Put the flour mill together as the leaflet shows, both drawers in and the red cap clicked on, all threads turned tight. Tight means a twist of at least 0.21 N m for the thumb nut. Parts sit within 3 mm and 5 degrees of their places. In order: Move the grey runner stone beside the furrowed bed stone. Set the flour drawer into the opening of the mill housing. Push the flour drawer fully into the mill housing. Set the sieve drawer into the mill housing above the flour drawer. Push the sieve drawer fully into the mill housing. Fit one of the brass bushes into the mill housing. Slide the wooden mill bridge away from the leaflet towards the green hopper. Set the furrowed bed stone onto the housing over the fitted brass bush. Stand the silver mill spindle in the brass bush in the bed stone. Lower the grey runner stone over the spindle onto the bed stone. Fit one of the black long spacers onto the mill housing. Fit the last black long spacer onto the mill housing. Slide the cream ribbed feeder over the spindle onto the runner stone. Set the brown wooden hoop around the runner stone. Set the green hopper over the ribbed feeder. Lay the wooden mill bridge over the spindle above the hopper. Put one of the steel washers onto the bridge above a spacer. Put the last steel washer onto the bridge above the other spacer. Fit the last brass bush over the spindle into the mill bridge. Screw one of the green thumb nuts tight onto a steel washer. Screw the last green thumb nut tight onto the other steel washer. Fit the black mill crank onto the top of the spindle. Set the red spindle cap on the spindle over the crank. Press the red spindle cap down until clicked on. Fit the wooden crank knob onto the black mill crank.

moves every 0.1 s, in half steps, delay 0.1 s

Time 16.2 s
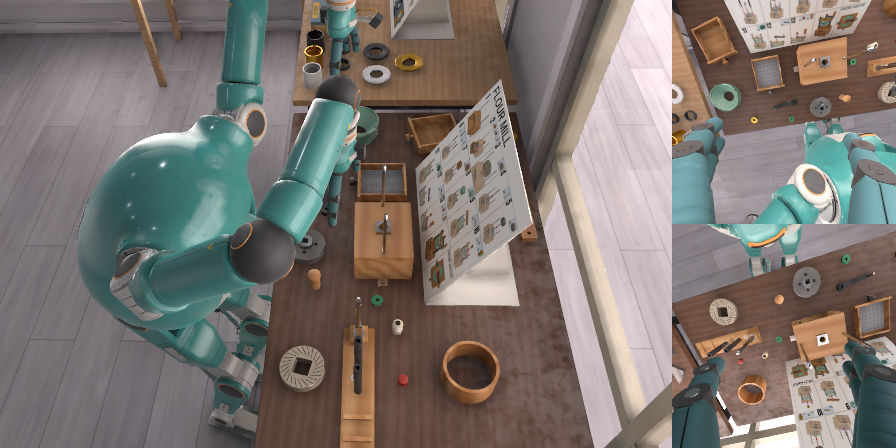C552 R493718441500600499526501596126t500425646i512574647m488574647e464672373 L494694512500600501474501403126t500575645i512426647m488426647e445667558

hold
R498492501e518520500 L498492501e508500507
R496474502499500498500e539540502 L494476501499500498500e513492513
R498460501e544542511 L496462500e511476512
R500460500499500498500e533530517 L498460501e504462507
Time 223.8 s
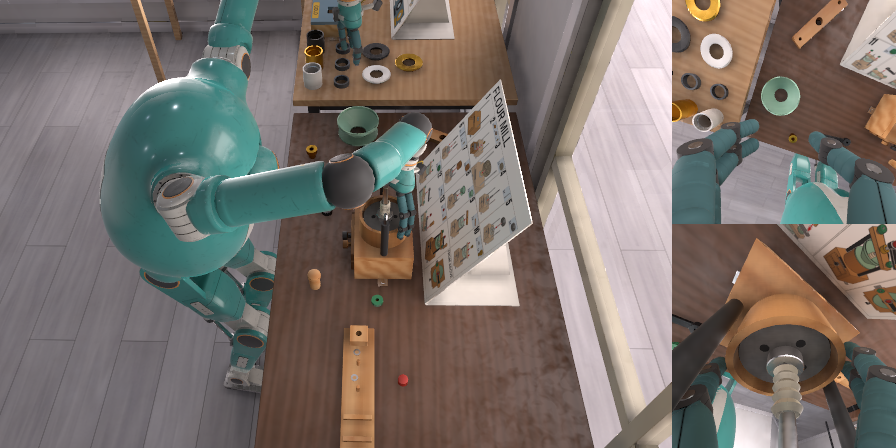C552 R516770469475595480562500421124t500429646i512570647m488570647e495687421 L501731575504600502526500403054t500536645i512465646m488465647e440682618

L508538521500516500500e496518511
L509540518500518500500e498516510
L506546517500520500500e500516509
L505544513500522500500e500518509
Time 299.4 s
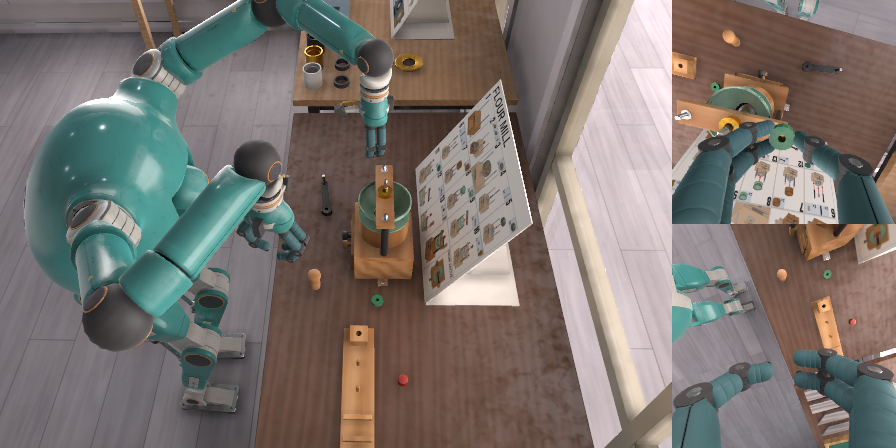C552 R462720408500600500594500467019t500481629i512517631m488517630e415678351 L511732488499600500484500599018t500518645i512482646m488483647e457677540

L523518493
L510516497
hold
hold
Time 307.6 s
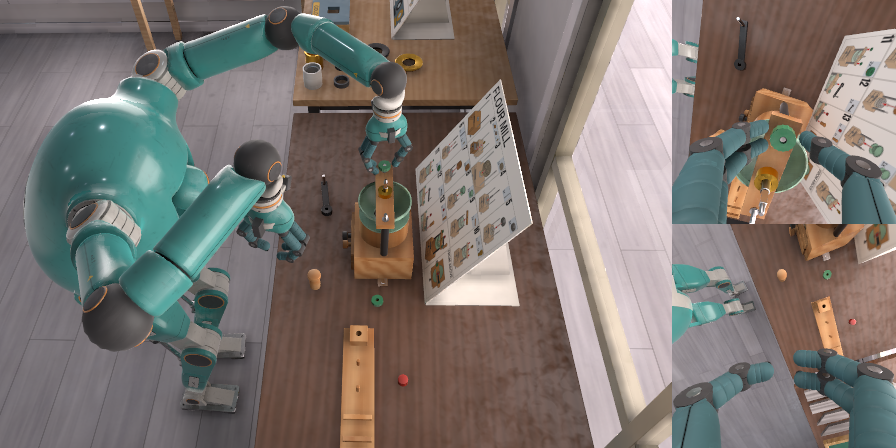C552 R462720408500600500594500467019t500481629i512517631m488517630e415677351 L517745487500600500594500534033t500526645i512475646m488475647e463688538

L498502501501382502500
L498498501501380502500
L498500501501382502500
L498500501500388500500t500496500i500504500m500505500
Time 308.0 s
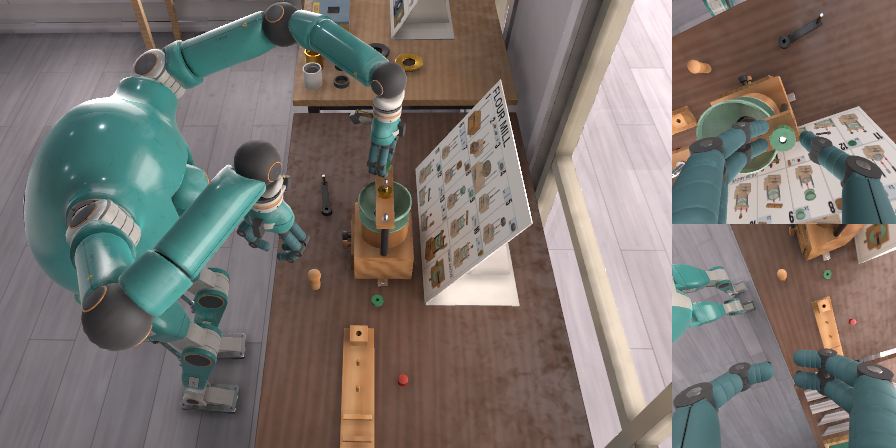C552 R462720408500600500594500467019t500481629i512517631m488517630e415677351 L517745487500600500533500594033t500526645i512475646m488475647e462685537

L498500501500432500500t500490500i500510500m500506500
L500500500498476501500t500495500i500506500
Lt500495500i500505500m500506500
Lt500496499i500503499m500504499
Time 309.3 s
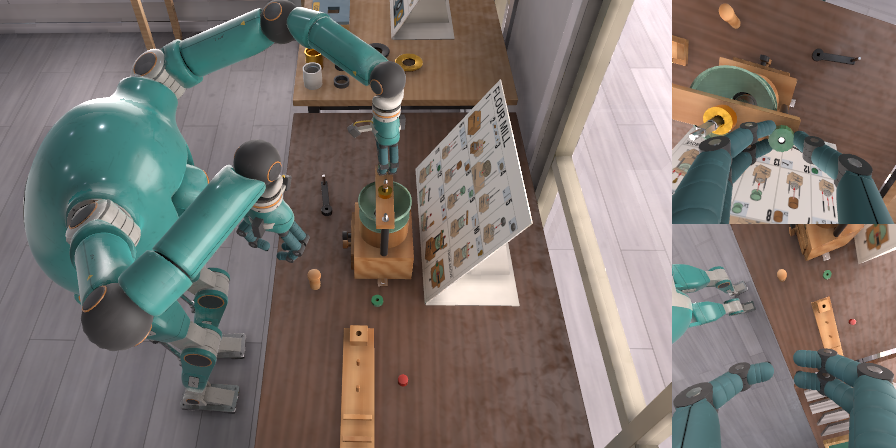C552 R462720408500600500594500467019t500481629i512517631m488517630e415677351 L516745487500600500487500599019t500518645i512483646m488481646e461684537

L502500499499608498500
L501500497499612498500t500485494i500511496m500512496
L501500497499612498500t500483492i500512495m500514495e503508501
L501498497499612498500t500481491i500514494m500515494
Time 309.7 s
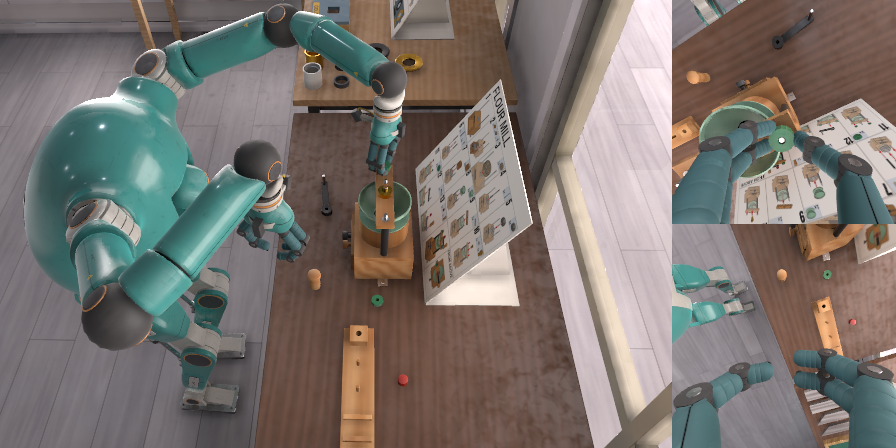C552 R462720408500600500594500467019t500481629i512517631m488517630e415677351 L517745487499600500562501579018t500518645i512483646m488481646e462687538

L500498496499612498500i500513495
L498498496499612498500i500513495m500515494
L498498496499612498500t500480491
L497498495499610498500i500514495
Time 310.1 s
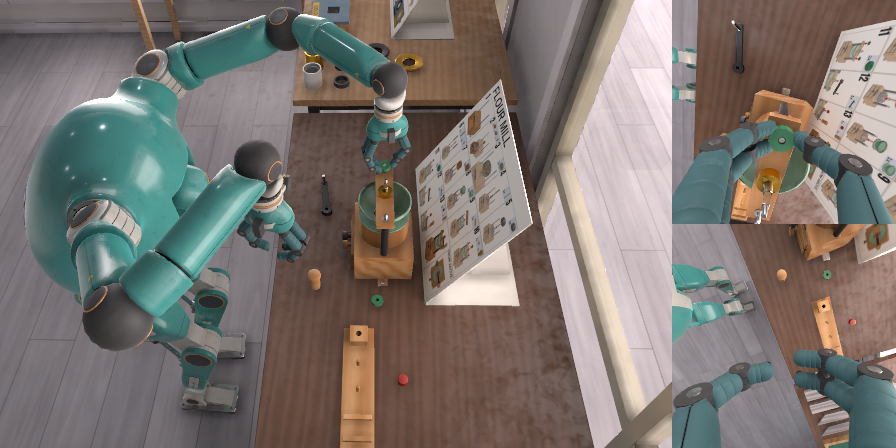C552 R462720408500600500594500467019t500481629i512517631m488517630e415678351 L517745487500600500600500506018t500517645i512484646m488482646e463689538

L496498496499612498500
L496498496499614498500
L495498498499612498500e501500502
L495498498500610500500
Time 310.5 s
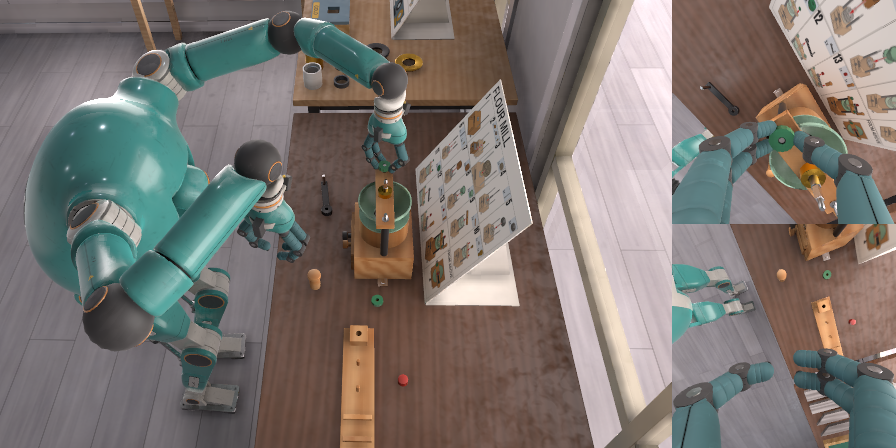C552 R462720408500600500594500467019t500481629i512517631m488517630e415678351 L517745486500600500572500430018t500517645i512484646m488482646e464692539

L493498499500612500500
L493498499499612498500
L494498501499612498500
L494498501500612500500
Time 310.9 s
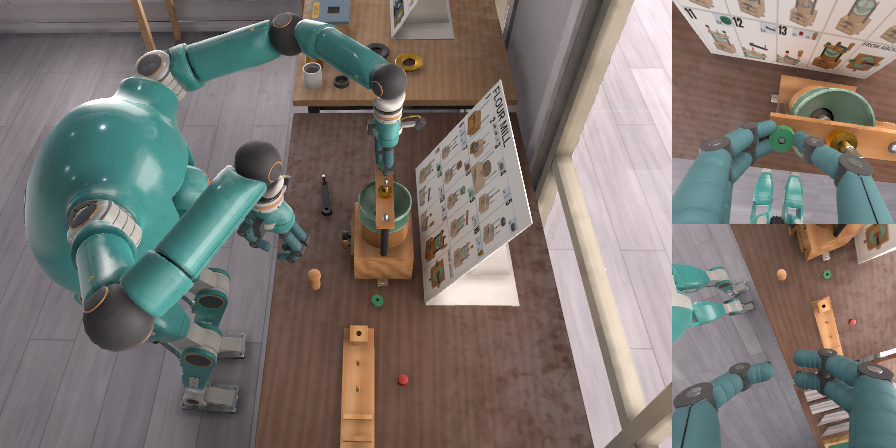C552 R462720408500600500594500467019t500481629i512517631m488517630e415678351 L517745486500600500496500400018t500517645i512484646m488482646e464693539

L495498503500612500500
L495498503499612498500
L496498504499612498500
L496498504500612500500
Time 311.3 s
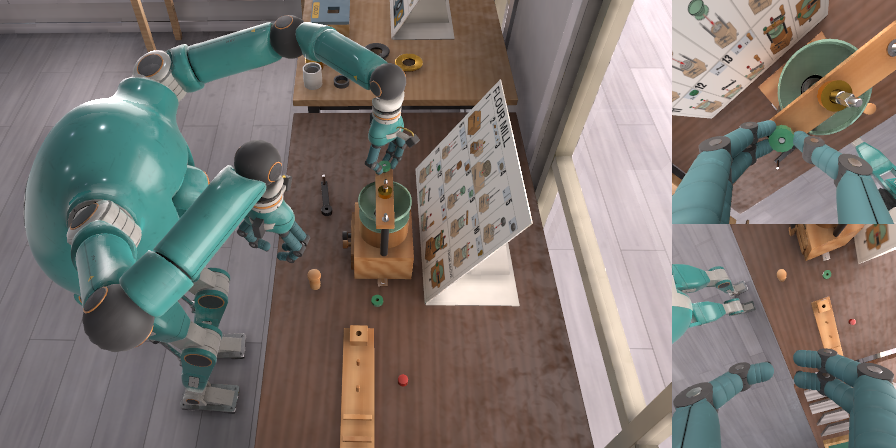C552 R462720408500600501594500467019t500481629i512517631m488517630e415678351 L516745486500600500423500436018t500517645i512484646m488482646e465695540

L497498504500610500500
L498498505499612498500e500500504
L498498505499612498500
L500498504501606497500
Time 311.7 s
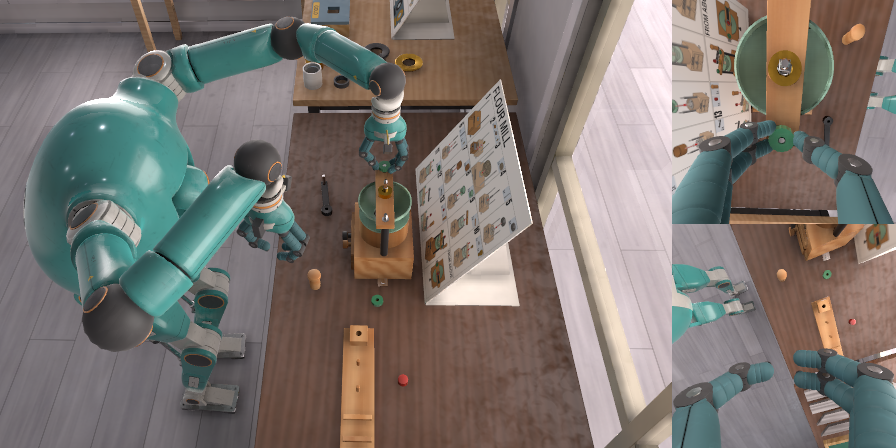C552 R462720408500600501594500467019t500481629i512517631m488517630e415678351 L516745486500600499401500515018t500517645i512484646m488482646e465697540

L499500503502564499500
L501498502500522500500
L501498502
L501498502500500500500
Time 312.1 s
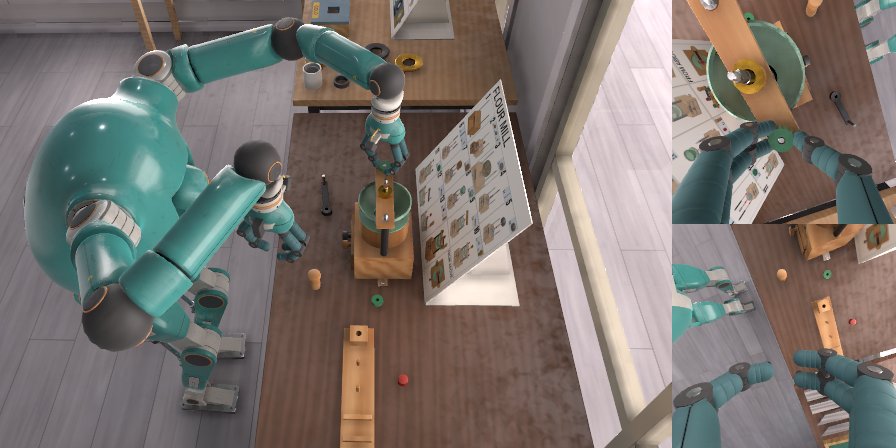C552 R462720408500600501594500467019t500481629i512517631m488517630e415678351 L516745486500600500414500552018t500517645i512484646m488481646e465697540

Lt500485493i500510496m500511496
Lt500495498i500504499m500504499
Lt500501500i500499500m500499500
Lt500502500i500498500m500498500
Lt500503500i500497500m500497500
Lt500504500i500496500m500496500
Lt500505500i500495500m500496500
Li500495500m500498500
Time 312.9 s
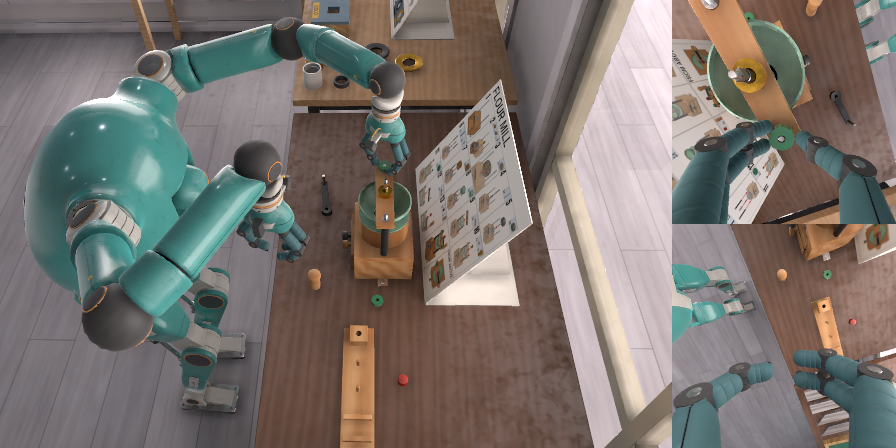C552 R462720408500600500594500467019t500481629i512517631m488517630e415678351 L516745487500600500414500552027t500522645i512479646m488477646e465697540

Li500497500
Lt500501500i500499500
L500500500500492500500
L499500498501454502500
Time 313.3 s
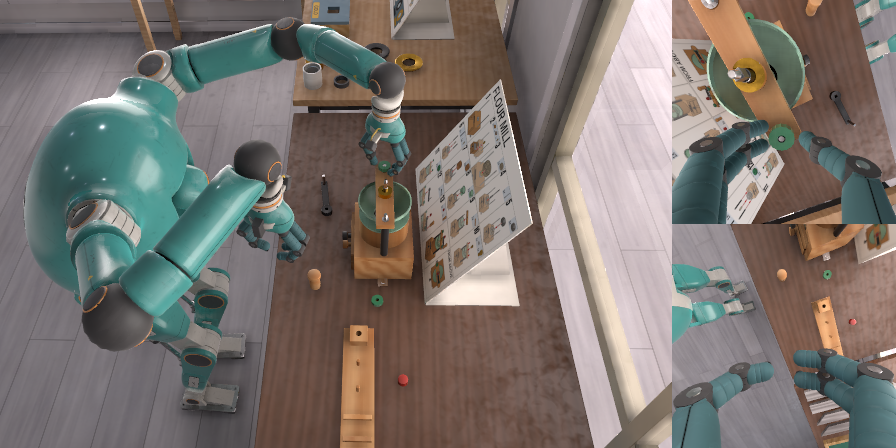C552 R462720408500600500594500467019t500481629i512517631m488517630e415678351 L516745487500600500414500552033t500525645i512475647m488475646e465697540

L499500498501412502500
L499500498501394502500
L500500500500390500500
L499500498500388500500
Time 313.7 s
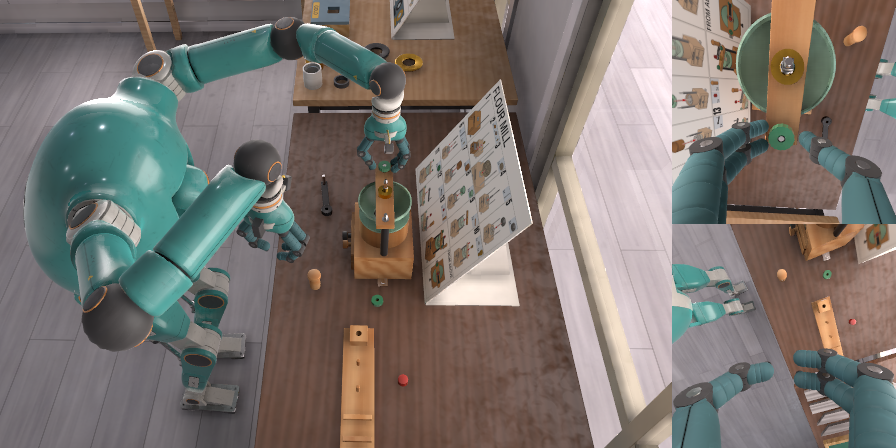C552 R462720408500600500594500467019t500481629i512517631m488517630e415678351 L516745486499600500401499489033t500525645i512475647m488475646e465697540

L501500497501388502500e495488498
L502500499501388502500
L502498499501390502500
L502500499501390502500
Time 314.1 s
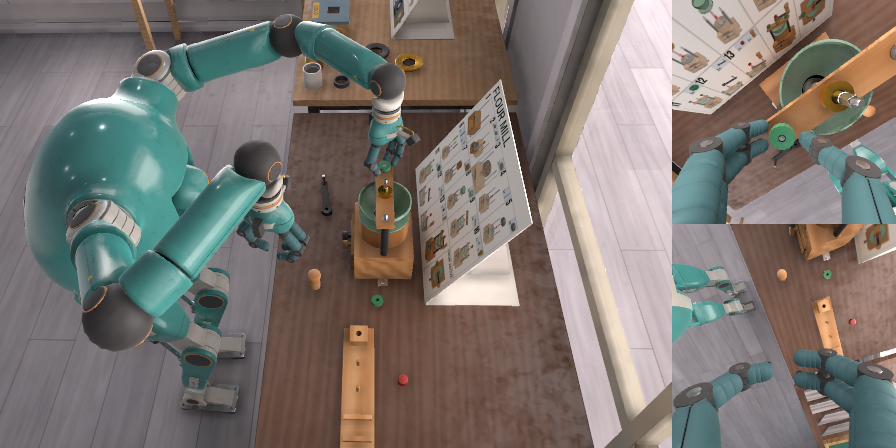C552 R462720408500600500594500467019t500481629i512517631m488517630e415678351 L516745486500600500441500419033t500525645i512475647m488475646e464694539

L502500499500388500500
L502500499500388500500
L501498502501388502500
L501500502501388502500
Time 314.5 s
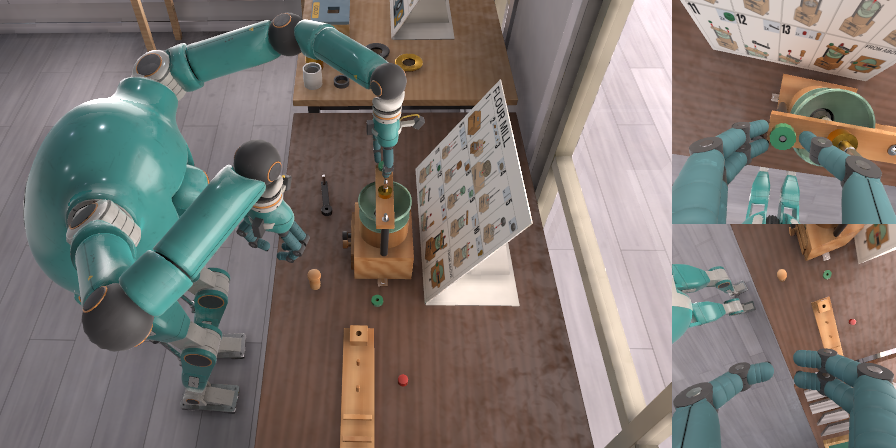C552 R462720408500600500594500467019t500481629i512517631m488517630e415678351 L517745486500600500510500401033t500525645i512475647m488475646e464693539

L501500502501390502500
L501500502501388502500e496486497
L503500501500388500500
L501500502500388500500
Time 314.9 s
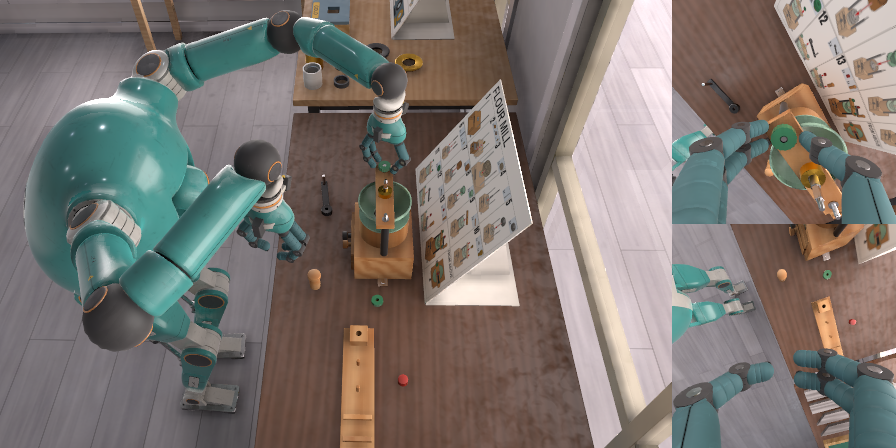C552 R462720408500600500594500467019t500481629i512517631m488517630e415678351 L517745486499600500587501450033t500525645i512475647m488475646e464691538

L500498500501390502500
L498500501501390502500
L498500501501388502500
L499500503501388502500
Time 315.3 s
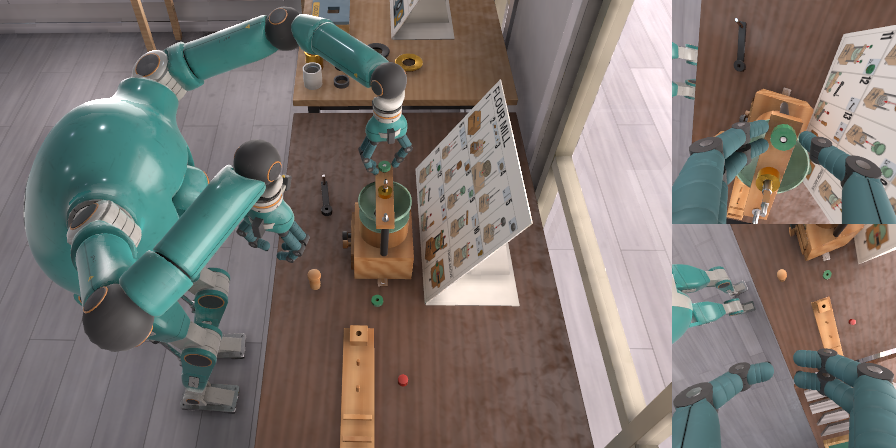C552 R462720408500600501594500467019t500481629i512517631m488517630e415678351 L517745487500600500595500530033t500525645i512475647m488475646e463689538

L500500500501388502500
L498500501501388502500e494484496
L498500501501390502500
L498500501500390500500
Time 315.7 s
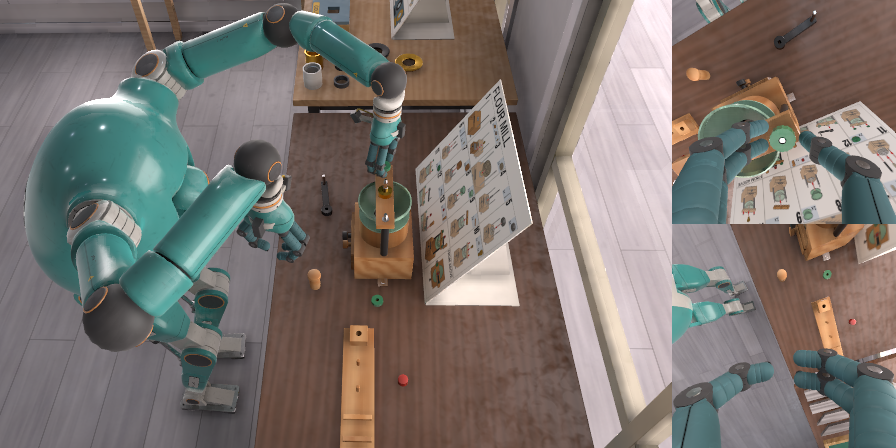C552 R462720408500600500594500467019t500481629i512517631m488517630e415678351 L517745487499600500541500591033t500525645i512475647m488475646e462686538

L498500501500396500500t500496500i500504500m500504500
L500500500500434500500t500495500i500510500m500510500
L500500500500476500500i500506500m500505500
Lt500495500i500505500m500505500
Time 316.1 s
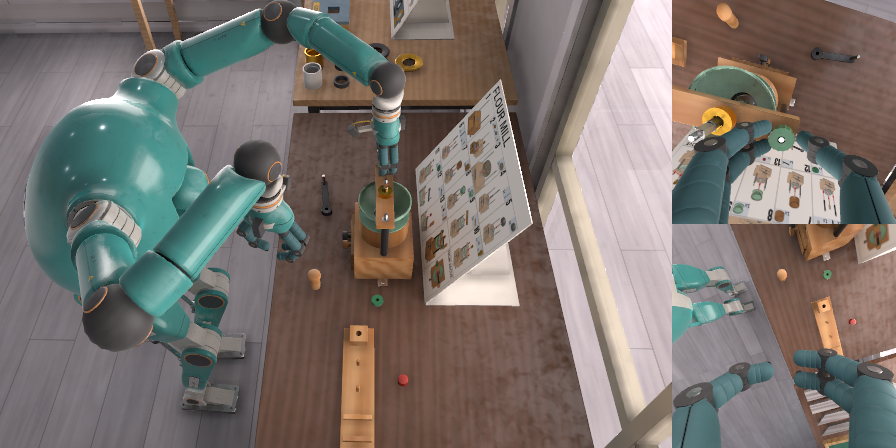C552 R462720408500600500594500467019t500481629i512517631m488517630e415678351 L516745487500600500482500598024t500522645i512481647m488480647e461684537

Lt500495500i500501500m500499500
Lt500500501m500501500
Lt500492497i500508497m500509497
Lt500483492i500516494m500517494
Lt500483492i500516494
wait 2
L500500500500546500500t500485494i500514495
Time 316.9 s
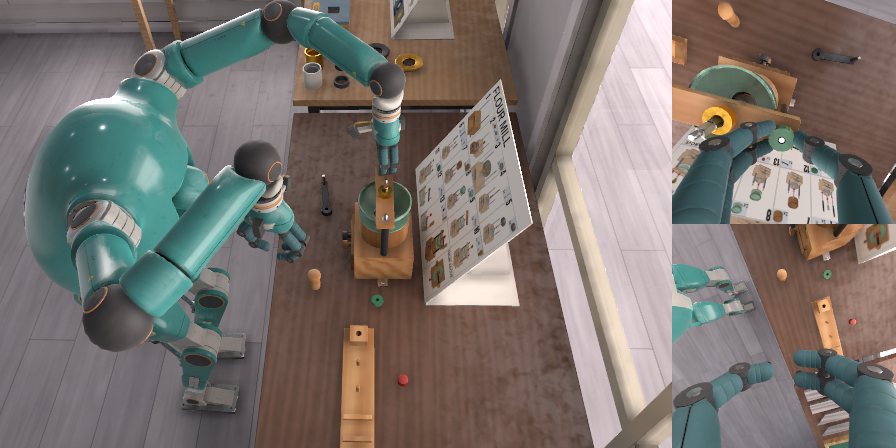C552 R462720408500600500594500467019t500481629i512517631m488517630e415678351 L516745487500600500482500598018t500517645i512483646m488482647e461684537

L502500499500592500500
L502500499500610500500
L502500499499614498500
L501500497499614498500t500482492i500515494m500516494e504506498
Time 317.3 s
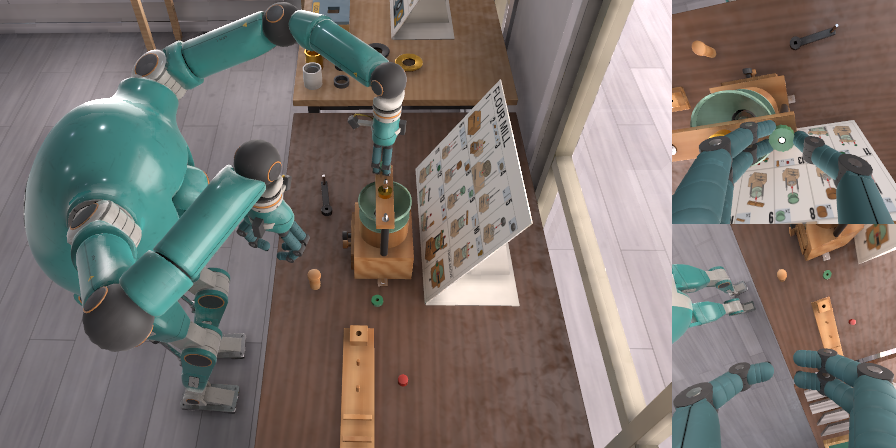C552 R462720408500600500594500467019t500481629i512517631m488517630e415678351 L517745487500600500535500594018t500518645i512483646m488482646e462686538

L499500498499610498500
L499500498499612498500t500483492
L499500498500612500500i500514495
L498500496500612500500
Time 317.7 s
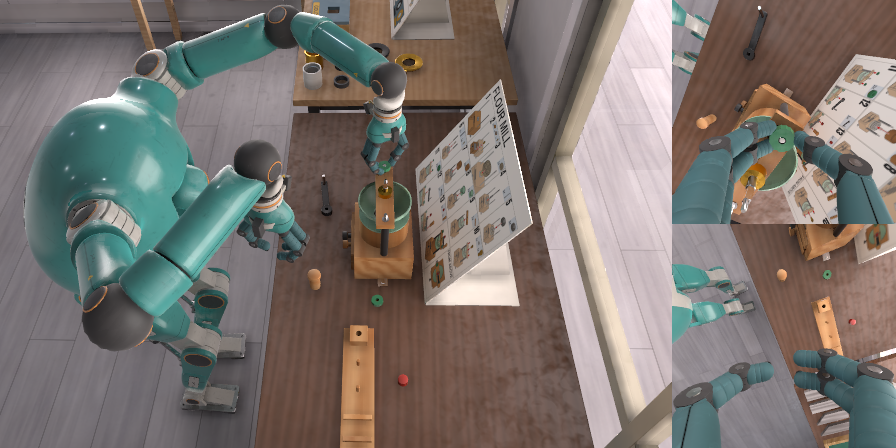C552 R462720408500600500594500467019t500481629i512517631m488517630e415678351 L517745487500600500593500536018t500518645i512484646m488483646e463688539

L498500496499612498500
L498498496499612498500t500481492i500514495
L496498497499614498500
L496500497499612498500
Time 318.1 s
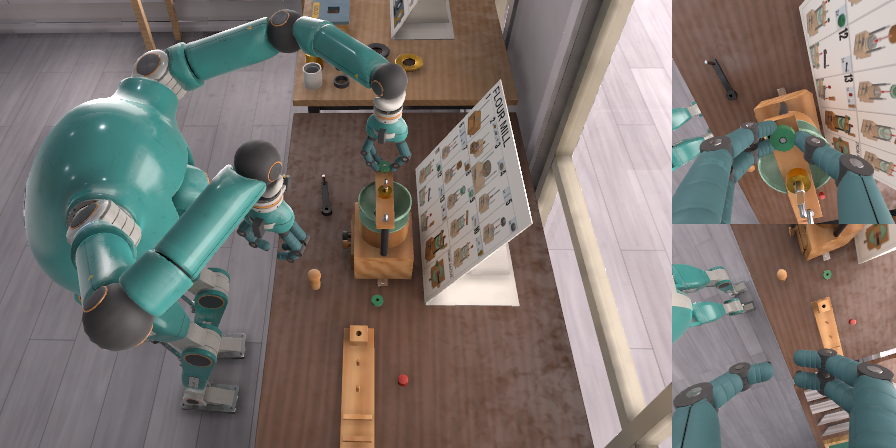C552 R462720408500600500594500467019t500481629i512517631m488517630e415678351 L517745486499600500589501454018t500519645i512484646m488483646e464691538

L496498497499610498500
L495498498499612498500
L495500498499612498500e503502501
L495500498500612500500
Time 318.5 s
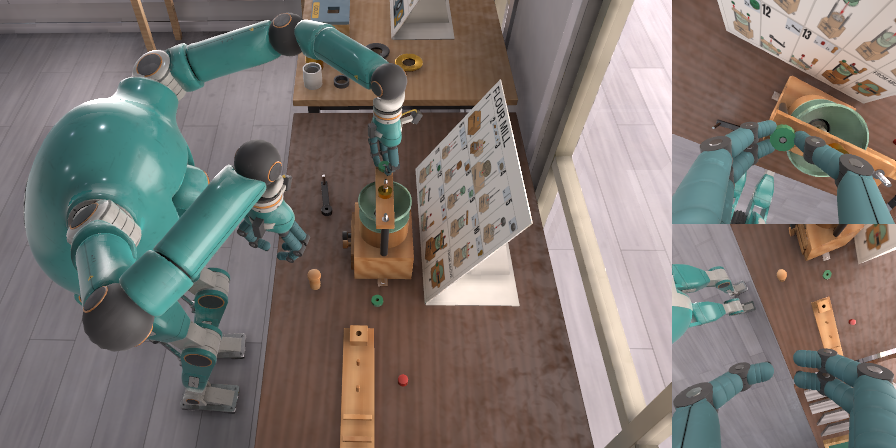C552 R462720408500600500594500467019t500481629i512517631m488517630e415678351 L517745486500600500536500407018t500518645i512484646m488483646e464693539

L496498500500612500500
L494498501499612498500
L494500501499610498500
L495500503500612500500
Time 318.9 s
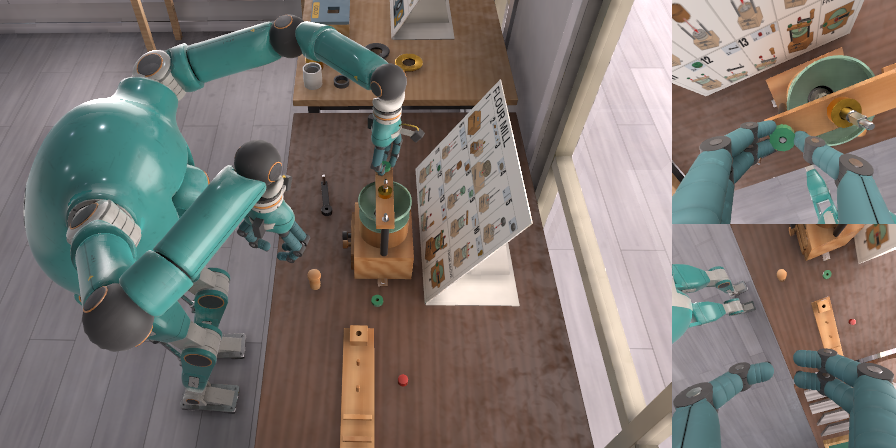C552 R462720408500600501594500467019t500481629i512517631m488517630e415677351 L517745486500600500445500416018t500518645i512484646m488483646e464695540

L496498502500612500500
L496500502500612500500
L497500504500612500500
L497500504500610500500
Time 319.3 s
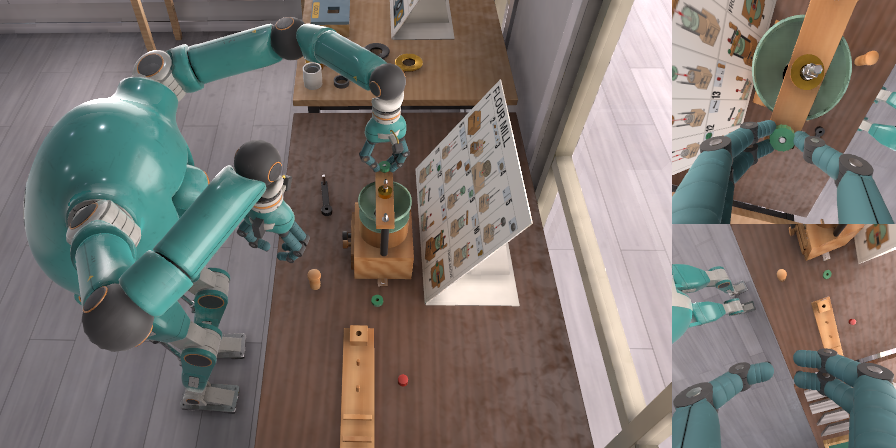C552 R462720408500600501594500467019t500481629i512517631m488517630e415677351 L516745486500600500401500485018t500518645i512484646m488483646e465697540

L497498504499604498500e499500507
L497498504500566500500t500482492m500514495
L499498503500524500500
hold
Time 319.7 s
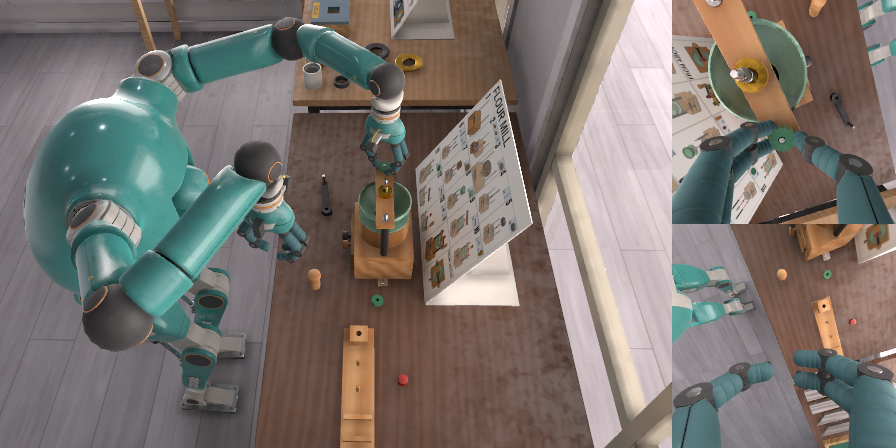C552 R462720408500600500594500467019t500481629i512517631m488517630e415678351 L516745487500600500414500552018t500518645i512483646m488482646e465697540

hold
Lt500487495i500511496m500511496
Lt500496499i500504499m500504499
Lt500501500i500499500m500499500
Lt500502500i500498500m500498500
Lt500503500i500497500m500497500
Lt500504500i500497500m500497500
Lt500505500i500495500m500496500
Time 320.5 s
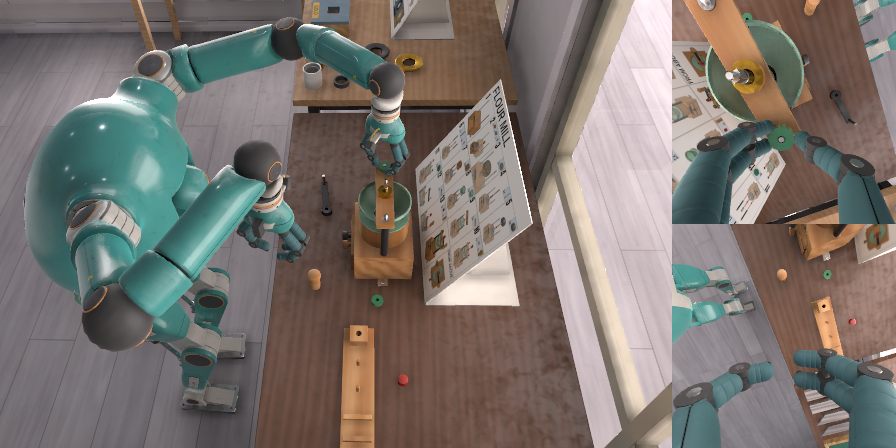C552 R462720408500600500594500467019t500481629i512517631m488517630e415678351 L516745487500600500415500553023t500520645i512480647m488479647e465697541

hold
hold
Lt500501500
L500500500500492500500
